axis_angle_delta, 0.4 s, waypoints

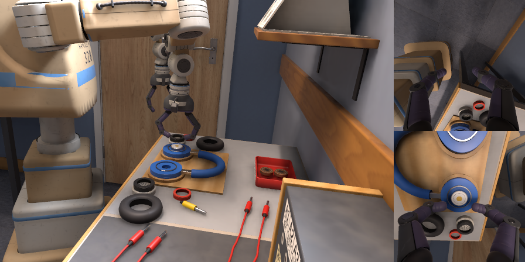R 361 -100 56, 0 0 -100, -90 44 0, 44, tips 0 -31 130, 0 30 130. L 372 233 59, 0 0 -100, 100 0 0, 51, tips 0 34 146, 0 -34 147. Base. Camera 133 -993 419, 29 89 -34, 96 -29 6

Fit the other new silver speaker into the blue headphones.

right position: 0.0 0.0 0.0; gripper: 4.3; thumb: 0.0 0.0 0.0; index: 0.0 0.0 0.0
left position: 0.0 0.0 0.0; gripper: 5.2; thumb: 0.0 0.0 0.0; index: 0.0 -0.1 0.0
base: 0.1 0.1 -5.5
